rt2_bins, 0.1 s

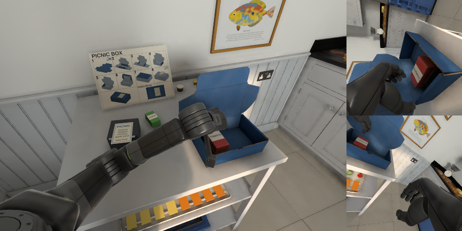R 416 -263 1001, 20 6 -98, 93 30 21, 29, tips 15 25 124, 21 69 125, 4 69 125, -12 69 122, -27 72 109. L 531 133 986, 47 46 -76, -71 71 -1, 64, tips 15 -7 124, 21 -86 126, 4 -86 126, -12 -87 121, -28 -88 109. Base. Head 27 37. Camera 89 37 1399, 69 36 -63, 45 -89 -2

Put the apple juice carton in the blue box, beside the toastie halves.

0 128 128 128 128 128 128 177 128 128 128 128 128 128 128 128 128 128 128 128 128 128 128 114 143 129 126 129 132 84 128 128 128 128 128 128 128 128 128 128 128 128 128 128 128 128 128 128 128 128
